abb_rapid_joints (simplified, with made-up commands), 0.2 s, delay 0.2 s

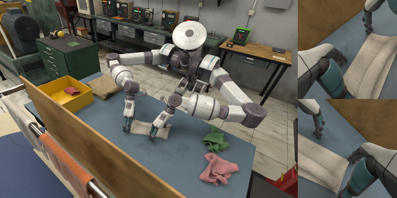R joints 123 45 -88 113 60 -63 49, 762 -60 27, 0 1 -100, 90 43 1, 116, tips 21 -10 153, 30 126 155, 6 127 155. L joints 120 53 -86 124 52 -78 71, 705 135 22, -2 0 -100, -100 6 2, 119, tips 21 19 150, 30 -126 154, 6 -126 155. Torso joints 267. Base. Camera 1312 461 825, -65 -45 -61, -60 80 5
T_ROB_R: MoveAbsJ [122.9,45.1,-88.4,112.6,60.1,-63.0,48.7], v10, fine, tool0;
T_ROB_R: g_MoveTo 116.1;
T_ROB_R: Set_thumb [20.9,-9.9,152.9];
T_ROB_R: Set_index [30.0,126.4,154.7];
T_ROB_R: Set_middle [5.6,126.7,154.9];
T_ROB_L: MoveAbsJ [120.0,52.6,-85.9,124.0,52.1,-78.0,70.9], v10, fine, tool0;
T_ROB_L: g_MoveTo 119.0;
T_ROB_L: Set_thumb [21.4,18.6,149.6];
T_ROB_L: Set_index [30.2,-126.1,154.4];
T_ROB_L: Set_middle [5.6,-126.0,154.9];
Set_torso [266.9];
Set_base [0.0,0.0,0.0];

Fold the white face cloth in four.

T_ROB_R: MoveAbsJ [124.6,45.1,-88.8,112.8,61.5,-63.4,48.6], v50, fine, tool0;
T_ROB_R: g_MoveTo 109.2;
T_ROB_R: Set_thumb [21.0,-6.7,153.2];
T_ROB_R: Set_index [29.8,123.8,154.8];
T_ROB_R: Set_middle [5.6,123.0,154.2];
T_ROB_L: MoveAbsJ [120.8,52.8,-85.0,124.4,53.0,-78.8,70.7], v50, fine, tool0;
T_ROB_L: g_MoveTo 109.9;
T_ROB_L: Set_thumb [21.5,6.4,154.0];
T_ROB_L: Set_index [30.2,-124.0,154.5];
T_ROB_L: Set_middle [5.7,-123.9,154.1];
Set_base [0.0,-0.1,0.0];
